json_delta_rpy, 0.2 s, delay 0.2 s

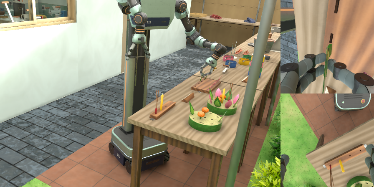R 401 -326 323, 0 0 -100, 0 100 0, 126, tips 0 -75 146, 12 74 147, -12 74 147. L 344 336 108, -21 -40 -89, 78 48 -40, 0, tips 0 7 146, 12 -9 146, -12 -9 147. Base. Camera 1849 -1261 763, -77 52 -37, 53 84 6

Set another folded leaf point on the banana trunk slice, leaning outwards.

{"left": {"position": {"x": 37.5, "y": -17.1, "z": 11.9}, "rotation": {"roll": 2.6, "pitch": -4.3, "yaw": 12.8}}}
